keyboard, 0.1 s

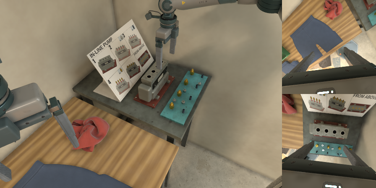R 94 521 725, 0 100 0, 53 0 85, 128. L -227 358 170, 0 100 0, 87 0 50, 128. Base. Camera 752, -4 72 69, 100 5 0

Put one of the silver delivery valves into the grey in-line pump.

R> d3 f9 s6 x40
